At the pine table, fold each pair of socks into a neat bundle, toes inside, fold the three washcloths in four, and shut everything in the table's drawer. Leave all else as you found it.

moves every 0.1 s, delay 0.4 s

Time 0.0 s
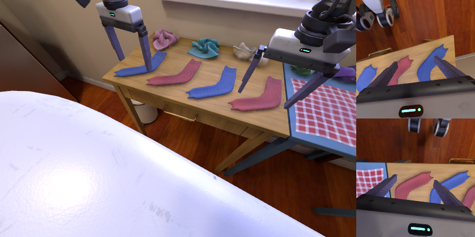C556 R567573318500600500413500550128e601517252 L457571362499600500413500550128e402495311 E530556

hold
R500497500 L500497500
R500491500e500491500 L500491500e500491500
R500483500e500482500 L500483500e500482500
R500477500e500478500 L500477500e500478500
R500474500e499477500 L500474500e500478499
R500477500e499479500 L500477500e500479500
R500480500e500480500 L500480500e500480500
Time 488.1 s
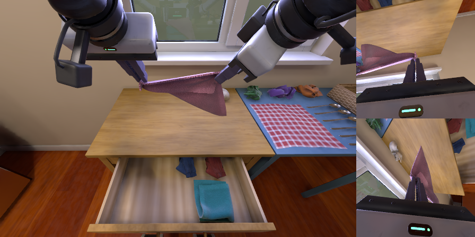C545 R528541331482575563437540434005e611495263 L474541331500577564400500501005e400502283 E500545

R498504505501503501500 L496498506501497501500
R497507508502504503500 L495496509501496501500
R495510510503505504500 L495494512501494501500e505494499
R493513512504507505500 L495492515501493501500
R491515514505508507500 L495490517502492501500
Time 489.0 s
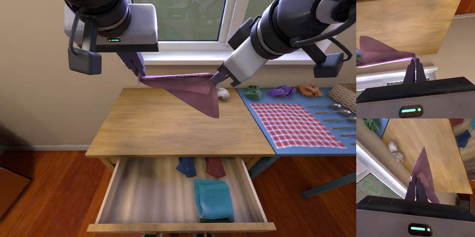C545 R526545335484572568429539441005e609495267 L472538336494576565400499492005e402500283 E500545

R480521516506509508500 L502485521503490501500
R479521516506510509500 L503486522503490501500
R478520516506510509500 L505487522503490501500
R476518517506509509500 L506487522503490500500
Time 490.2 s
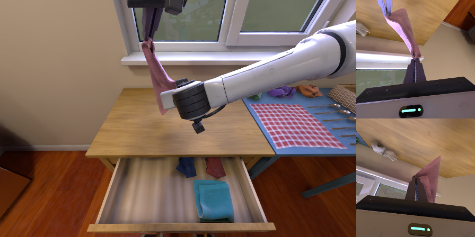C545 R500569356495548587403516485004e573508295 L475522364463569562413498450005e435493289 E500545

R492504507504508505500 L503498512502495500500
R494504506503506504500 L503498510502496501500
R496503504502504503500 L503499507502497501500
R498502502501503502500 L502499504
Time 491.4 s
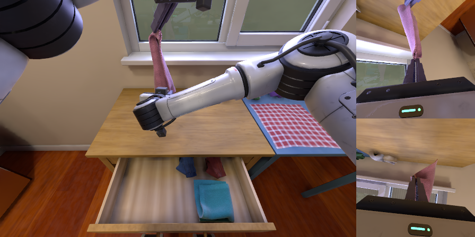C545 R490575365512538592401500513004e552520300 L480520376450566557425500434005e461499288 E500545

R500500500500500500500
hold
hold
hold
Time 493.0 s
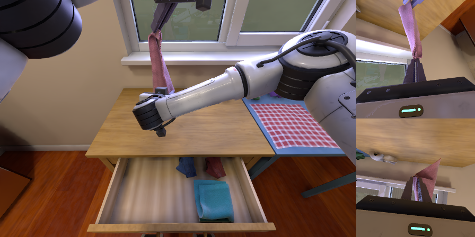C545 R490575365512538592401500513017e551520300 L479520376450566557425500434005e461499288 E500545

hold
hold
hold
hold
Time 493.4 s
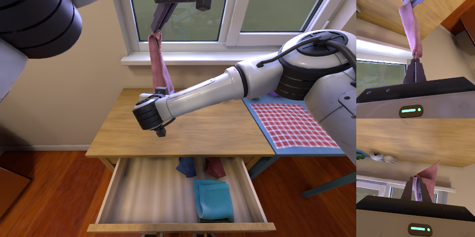C545 R490575365512538592401500513017e551520300 L479520376450566557425500434005e461499288 E500545

hold
hold
hold
hold
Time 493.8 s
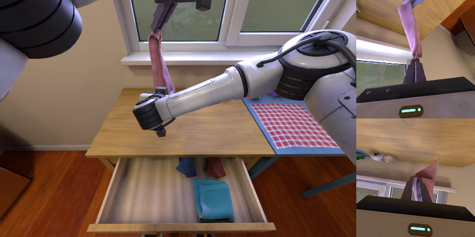C545 R490575365512538592401500513017e551520300 L480520376450566557425500434005e461499288 E500545

hold
hold
hold
hold
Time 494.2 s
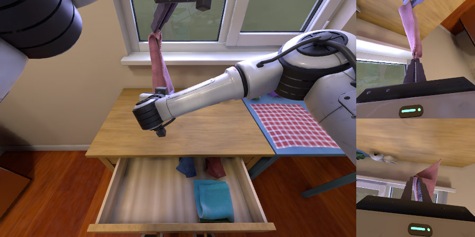C545 R490575365512538592401500513017e551520300 L480520376450566557425500434005e461499288 E500545

hold
hold
hold
hold
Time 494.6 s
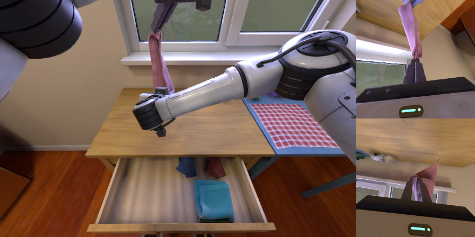C545 R490575365512538592401500513017e551520300 L480520376450566557425500434005e461499288 E500545

hold
hold
R502500500
R504500500500500500483
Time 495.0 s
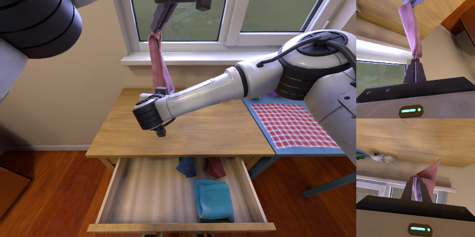C545 R490575365512538592401500513017e551520300 L480520376450566557425500434005e461499288 E500545

hold
hold
hold
hold
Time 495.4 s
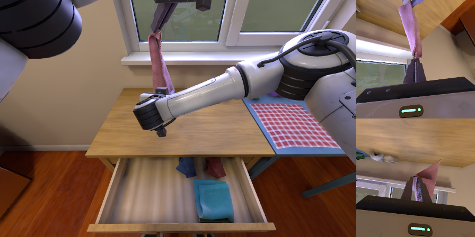C545 R491575365512538592401500513017e552520300 L480520376450566557425500434005e461499288 E500545

hold
hold
hold
hold
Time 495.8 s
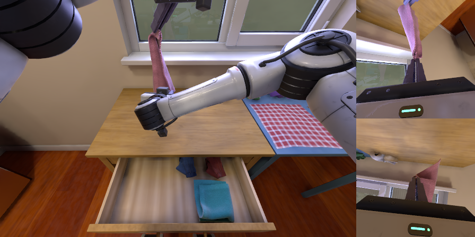C545 R491575365512538592401500513003e552520300 L480520376450566557425500434005e461499288 E500545

hold
hold
R504498497499498499500 L499501496499502500500
R509495493498495497500 L498503491499504500500
R512492490497494495500 L496503488499506499500
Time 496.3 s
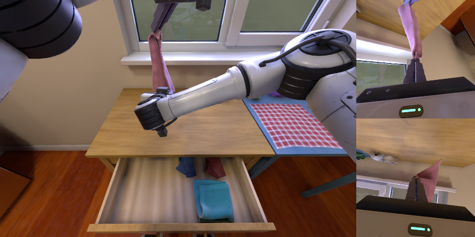C545 R491575365512538592401500513003e552520300 L479520376450566557425500434005e461499288 E500545

R514492488496493494500 L496504486498507499500
R514491488496493494500 L496504485498506499500e471492499
R514492489496493494500 L497505485498506499500
R513493490496494495500 L497504487498506500500
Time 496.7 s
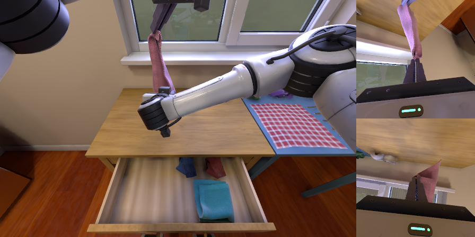C545 R493574363509539592400502509003e556518299 L479521374452566558423499437005e456497289 E500545

R510494492497495496500 L497503490499505500500
R506496496 L498502495
R502499499499499499500
L500500500499500500500
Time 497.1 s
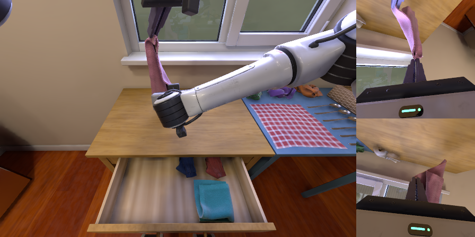C545 R499570358503544590401511498003e566512297 L477522368459568561417499445005e442494289 E500545

L500500500
hold
hold
hold
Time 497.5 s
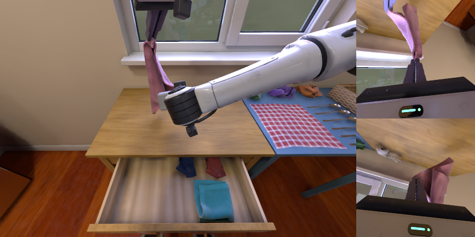C545 R502569356501546589401515493003e571509296 L477523365462568563414499449005e437494289 E500545

hold
hold
hold
hold
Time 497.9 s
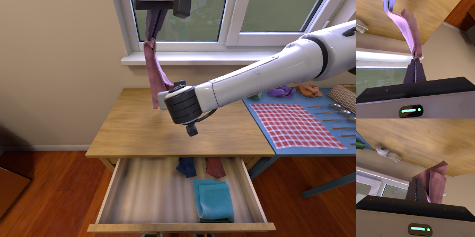C545 R502569356501547589401515493003e571509296 L477523365462568562414498449005e437494289 E500545

hold
hold
hold
hold
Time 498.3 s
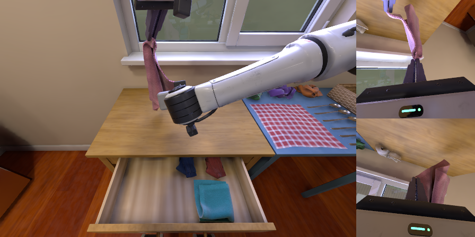C545 R502569356501547589401515493003e571509296 L476523365462568562414498449005e437494289 E500545

hold
hold
hold
hold
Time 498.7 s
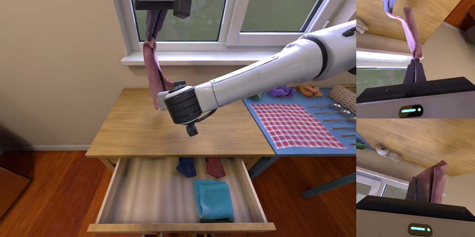C545 R502569356501547589401515493003e571509296 L477523365462568562414498449005e437494289 E500545

hold
hold
hold
hold
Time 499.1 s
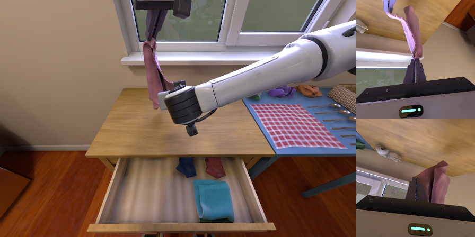C545 R502569356501547589401515493003e571509296 L477523365462568562414498449005e437494289 E500545

hold
hold
hold
hold
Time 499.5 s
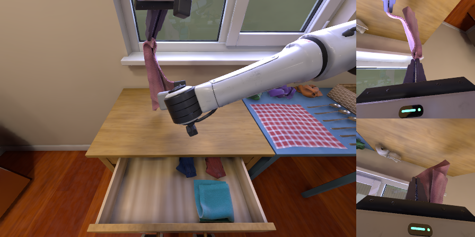C545 R502569356501547589401515493003e571509296 L477523365462568562414498449005e437494289 E500545

hold
hold
hold
hold
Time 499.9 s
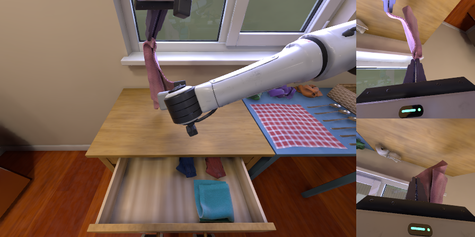C545 R502569356501547589401515493003e571509296 L477523365462568562414498449005e437494289 E500545

hold
hold
hold
hold
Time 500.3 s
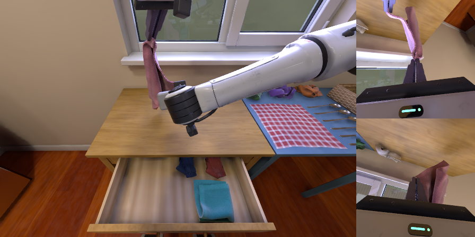C545 R502569356501547589401515493003e571509296 L476523365462568562414498449005e437494289 E500545

hold
hold
hold
hold
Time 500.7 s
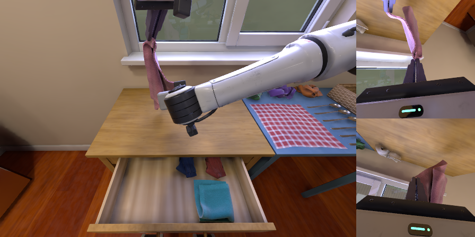C545 R502569356501547589401515493003e571509296 L476523365462568562414498449005e437494289 E500545

hold
hold
hold
hold
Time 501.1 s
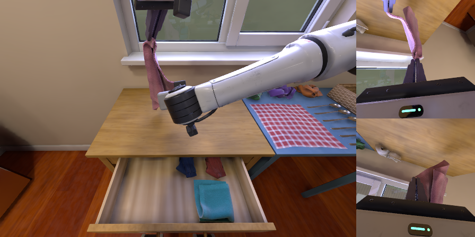C545 R502569356501547589401515493003e571509296 L476523365462568562414498449005e437494289 E500545

hold
hold
hold
hold
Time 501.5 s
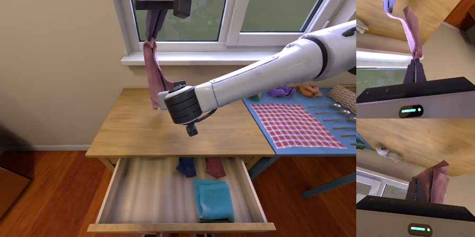C545 R502569356501547589401515493003e571509296 L476523365462568562414498449005e437494289 E500545

hold
hold
hold
hold
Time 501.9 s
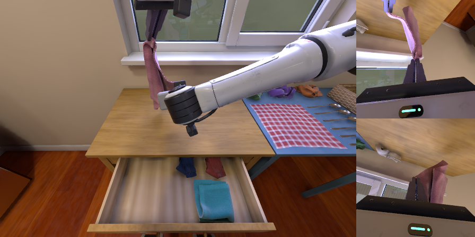C545 R502569356501547589401515493003e571509296 L477523365462568562414498449005e437494289 E500545

hold
R502499498499499499500 L499501498500501500500
R505497496499498498500 L498502495500502500500
R508495494498496497500 L497502493499504499500
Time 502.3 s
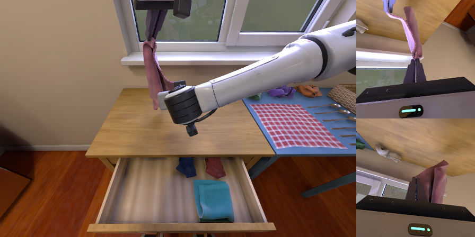C545 R502569356501547589401515493003e571509296 L477523365462568562414498449005e437494289 E500545

R510494493497495496500 L497503491499505499500
R512492491497494496500 L496505488499505499500
R514490490497494495500 L496506486498506500500
R515489489496493494500 L495507485498507500500
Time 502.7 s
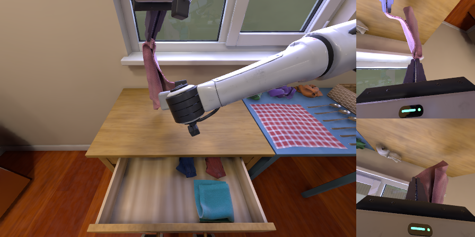C545 R503568355500547588402516491003e573508295 L476524364463568563413498450005e436494289 E500545

R515487488495492494500 L495508484498507499500
R516485487495492494500 L496509483498507499500e478501495
R516485487495492493500 L497510481497508499500
R516484487495491492500 L497511480497508499500
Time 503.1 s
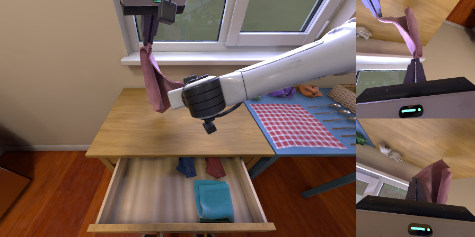C545 R508565351496551586404522482003e582504291 L474526359469570564409499458005e427494289 E500545

R515483486495490493500 L497512481498509500500
R515482486494491493500 L498512481498509500500
R514482487495491492500 L499512480497508499500
R512484488495491492500 L500511481497508499500
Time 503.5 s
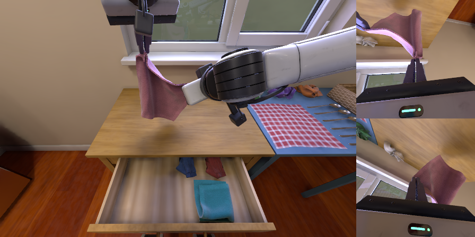C545 R515558345491558581410529468003e593499282 L473529351477572566405499469005e417495287 E500545

R511485488495491493500 L502510482498508499500
R510486488495492494500 L502509484498508499500
R508488488496492494500 L502508485498507500500
R507490490497493495500 L502507487498506500500e492501495
